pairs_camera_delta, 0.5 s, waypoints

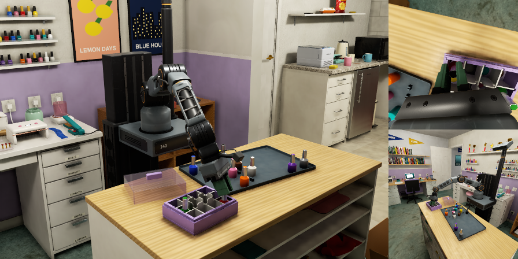R 95 188 1201, 38 92 9, -46 28 -84, 15. Base. Camera 622, 0 -95 -30

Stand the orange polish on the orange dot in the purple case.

position x=+0 y=+0 z=+0 grip=+11 | base forward=+0 left=+0 turn_left=+0.0
